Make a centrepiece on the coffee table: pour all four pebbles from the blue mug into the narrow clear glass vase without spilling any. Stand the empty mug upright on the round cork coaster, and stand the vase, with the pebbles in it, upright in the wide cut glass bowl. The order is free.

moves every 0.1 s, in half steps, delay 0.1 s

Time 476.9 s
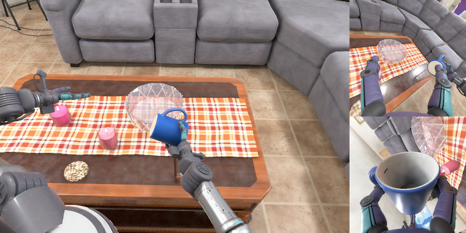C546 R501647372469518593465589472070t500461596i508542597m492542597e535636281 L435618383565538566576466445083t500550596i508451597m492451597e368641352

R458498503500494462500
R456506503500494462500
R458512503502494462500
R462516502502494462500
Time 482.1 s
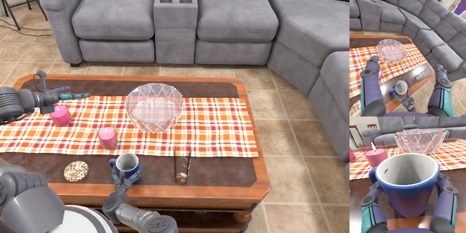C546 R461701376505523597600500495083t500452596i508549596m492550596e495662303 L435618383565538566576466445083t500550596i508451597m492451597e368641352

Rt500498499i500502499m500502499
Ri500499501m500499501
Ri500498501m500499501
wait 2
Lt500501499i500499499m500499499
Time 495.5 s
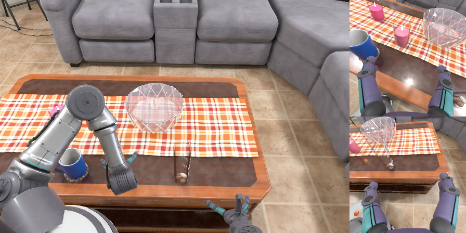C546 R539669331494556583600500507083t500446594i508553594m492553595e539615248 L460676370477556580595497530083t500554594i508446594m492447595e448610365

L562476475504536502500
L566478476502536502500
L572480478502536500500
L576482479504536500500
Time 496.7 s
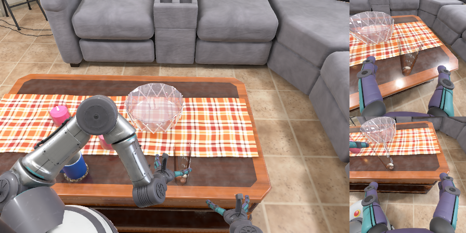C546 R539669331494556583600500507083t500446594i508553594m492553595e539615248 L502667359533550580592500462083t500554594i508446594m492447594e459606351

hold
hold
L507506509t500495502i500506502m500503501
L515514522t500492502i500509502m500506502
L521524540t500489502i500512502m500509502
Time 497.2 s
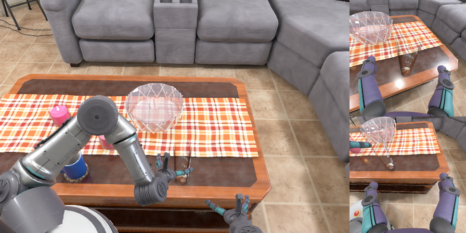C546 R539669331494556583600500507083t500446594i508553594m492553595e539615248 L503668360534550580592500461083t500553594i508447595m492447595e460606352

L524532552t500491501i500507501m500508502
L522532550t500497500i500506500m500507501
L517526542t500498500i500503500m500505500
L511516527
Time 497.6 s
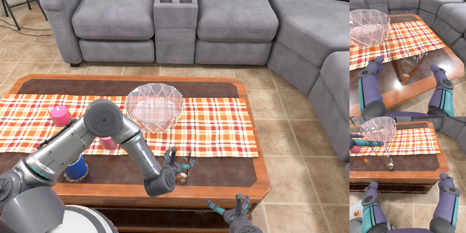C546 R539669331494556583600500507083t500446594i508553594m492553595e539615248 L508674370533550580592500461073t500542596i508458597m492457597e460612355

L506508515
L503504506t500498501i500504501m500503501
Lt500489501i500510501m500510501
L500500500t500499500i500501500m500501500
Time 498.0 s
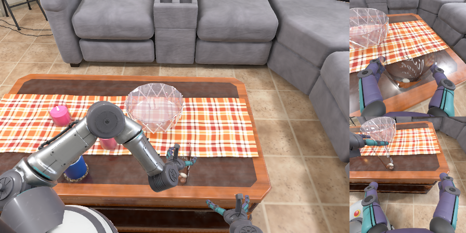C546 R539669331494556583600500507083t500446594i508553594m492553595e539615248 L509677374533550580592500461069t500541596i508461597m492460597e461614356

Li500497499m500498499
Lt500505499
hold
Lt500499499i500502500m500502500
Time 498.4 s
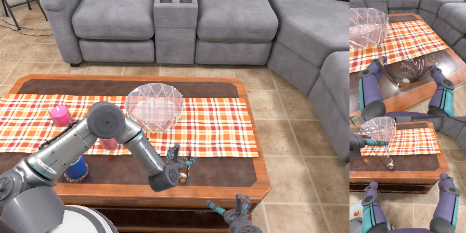C546 R539669331494556583600500507083t500446594i508553594m492553595e539615248 L509677374534550580592500461066t500540597i508462597m492462597e461615356

Lt500494500i500506500m500506500
Lt500494500
Li500505500m500505500
Li500506500m500506500
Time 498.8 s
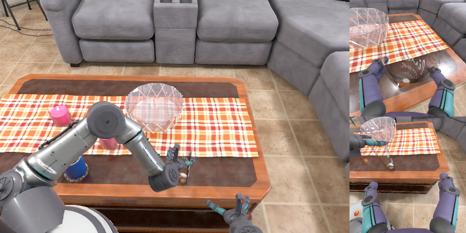C546 R539669331494556583600500507083t500446594i508553594m492553595e539615248 L509677374534550580592500461058t500535596i508465597m492466597e461615356

Li500506500m500506500
Lt500498500i500505500m500506500
Lt500493500i500506500m500506500
Lt500475496i500518498m500518498
Lt500461486i500530492m500530492
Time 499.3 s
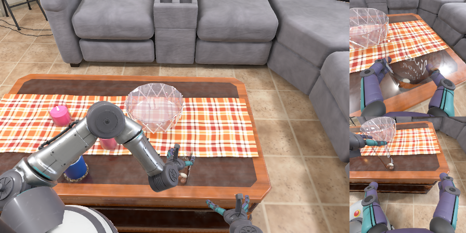C546 R539669331494556583600500507083t500446594i508553594m492553595e539615248 L509677374534550580592500461054t500535596i508470597m492469596e461615356

Lt500459483i500533490m500534490
Lt500459481i500535488m500537488
Lt500459481i500536487m500537487
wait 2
L500492500
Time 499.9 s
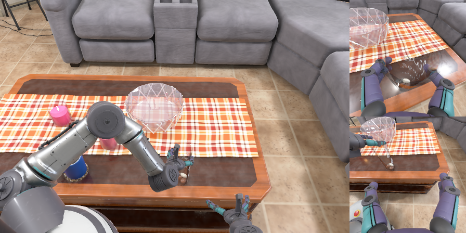C546 R539669331494556583600500507083t500446594i508553594m492553595e539615248 L509677374533550580592500461050t500531596i508470597m492469596e461615356

L500482502500500498500
L495462511
L490442521
L483424540
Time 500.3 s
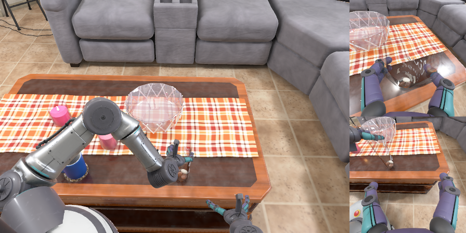C546 R539669331494556583600500507083t500446594i508553594m492553595e539615248 L509671376534550580592499461050t500531596i508470597m492469596e459612356

L478416557500502500500
L474416567
L472420572
L471428576502502500500
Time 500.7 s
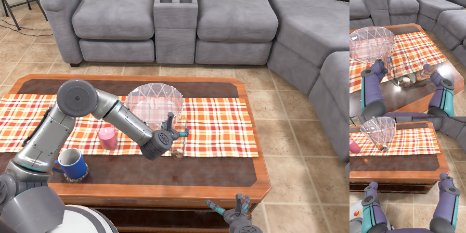C546 R539669331494556583600500507083t500446594i508553594m492553595e539615248 L504655388535550579592499460050t500531596i508470597m492469596e446601360

L469438582
L466448590500502500500
L465460595
L461472597500502500500
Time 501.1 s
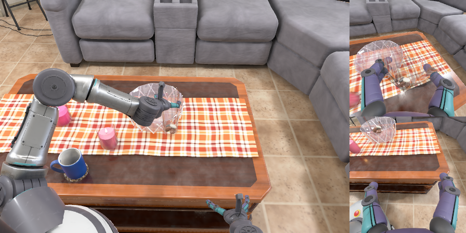C546 R539669331494556583600500507083t500446594i508553594m492553595e539615248 L497642407536550579591499459050t500531596i508470597m492469596e433598364

L461484599
L461496601
L463506599502502500500
L463520597
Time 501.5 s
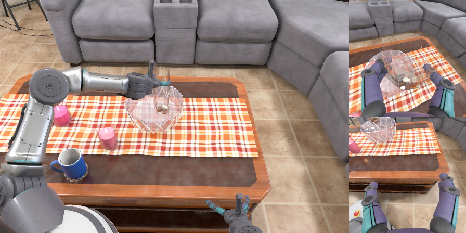C546 R539669331494556583600500507083t500446594i508553594m492553595e539615248 L489640428536550578591500458050t500531596i508470597m492469596e427602369

L464536591500502500500
L472562572
L480582553
L488590536
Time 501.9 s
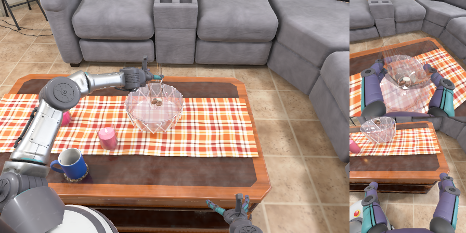C546 R539669331494556583600500507083t500446594i508553594m492553595e539615248 L483651446537550578590500457050t500531596i508470597m492469596e429613374

L492584521
L495564511
L498540504
L500518500
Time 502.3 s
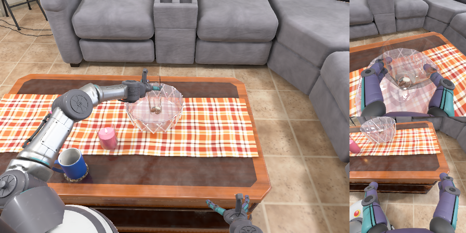C546 R539669331494556583600500507083t500446594i508553594m492553595e539615248 L481667450538550578590500457050t500531596i508470597m492469596e433625376

hold
hold
hold
hold
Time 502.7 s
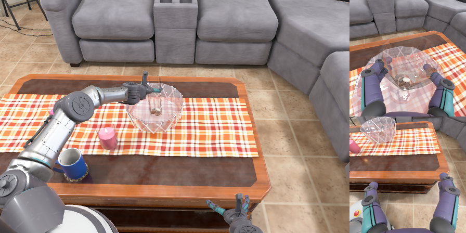C546 R539669331494556583600500507083t500446594i508553594m492553595e539615248 L481669450537550578590500457050t500531596i508470597m492469596e433627376

hold
L500496500
hold
L500496498500502500500
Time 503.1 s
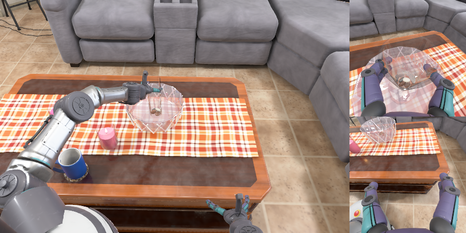C546 R539669331494556583600500507083t500446594i508553594m492553595e539615248 L481669450537550578590500457050t500531596i508470597m492469596e433627376

hold
hold
L500504500
L500510500498500500500
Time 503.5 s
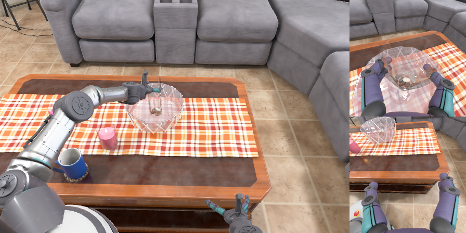C546 R539669331494556583600500507083t500446594i508553594m492553595e539615248 L481669450538550578590500456050t500531596i508470597m492469596e433626376

L500516500
L500520500496498502500
L500518500
L500514498
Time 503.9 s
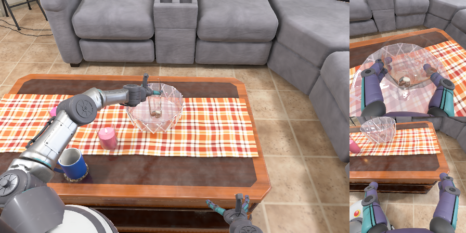C546 R539669331494556583600500507083t500446594i508553594m492553595e539615248 L481673450537552577590500457050t500531596i508470597m492469596e435629376

L500510498
L500504500
hold
hold
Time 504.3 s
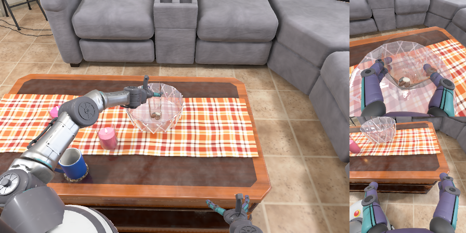C546 R539669331494556583600500507083t500446594i508553594m492553595e539615248 L481675450537552577590500457050t500531596i508470597m492469596e436631376

L500500500t500467489i500528492m500530492
Lt500488499i500510499m500511499
Lt500501500i500500501m500500501
Li500499500m500499500
hold
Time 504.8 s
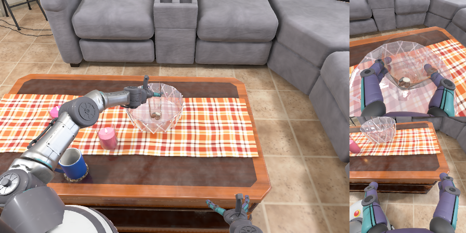C546 R539669331494556583600500507083t500446594i508553594m492553595e539615248 L482675450537552577590500457052t500532595i508469597m492468596e436631376

Lt500499500i500500499m500499500
Lt500502500i500498500m500498500
Lt500507500i500494500m500494500
Lt500510500i500490500m500492500
Lt500507500i500491500m500494500
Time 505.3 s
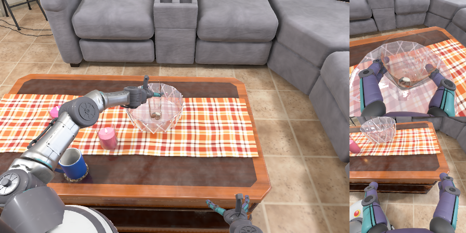C546 R539669331494556583600500507083t500446594i508553594m492553595e539615248 L482675450537552577590500457059t500535596i508465597m492465597e436631376

Lt500503500i500496500
hold
Li500501500
Li500501500
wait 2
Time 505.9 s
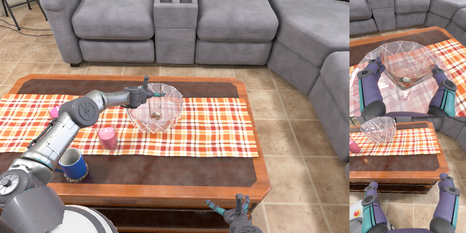C546 R539669331494556583600500507083t500446594i508553594m492553595e539615248 L482675450537552577590500457071t500542596i508459597m492459597e436631376

L498490496
L495476493
L492454485
L489438475
L479432460
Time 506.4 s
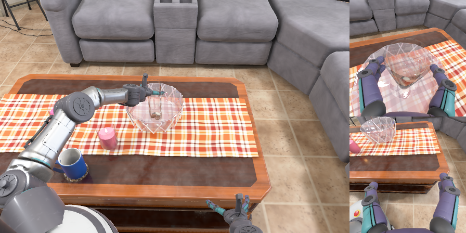C546 R539669331494556583600500507083t500446594i508553594m492553595e539615248 L481670449537552577590500457071t500542596i508459597m492459597e432625376

L471434445
L466446431e414454490
L463462422
L465472424
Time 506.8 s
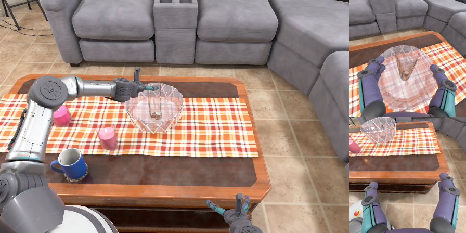C546 R539669331494556583600500507083t500446594i508553594m492553595e539615248 L475656438537552577590500457071t500542596i508459597m492459597e417613375

L470478433
L478486452
L486492469
L492496485
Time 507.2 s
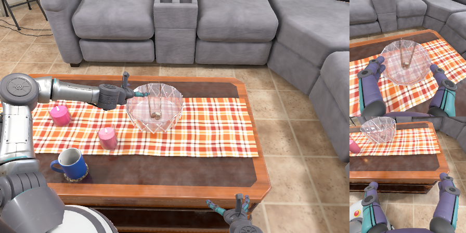C546 R539669331494556583600500507083t500446594i508553594m492553595e539615248 L469651424537552577590500457071t500542596i508459597m492459597e404610372

hold
hold
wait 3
L500500502
hold
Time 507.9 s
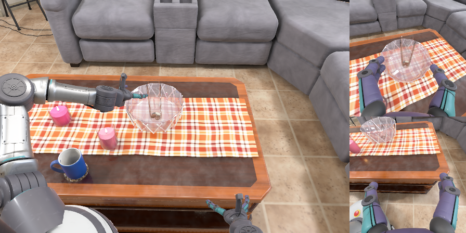C546 R539669331494556583600500507083t500446594i508553594m492553595e539615248 L468651422537552577590500457071t500542596i508459597m492459597e402610371

L500500500
hold
hold
hold
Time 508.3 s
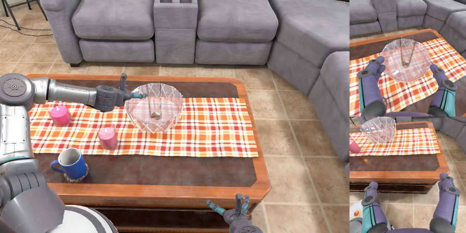C546 R539669331494556583600500507083t500446594i508553594m492553595e539615248 L468651422537552577590500457071t500542596i508459597m492459597e403610371

hold
hold
hold
hold
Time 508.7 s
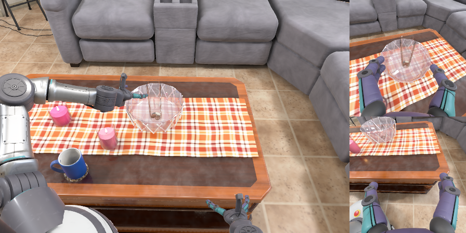C546 R539669331494556583600500507083t500446594i508553594m492553595e539615248 L468651422537552577590500457071t500542596i508459597m492459597e403610371

done
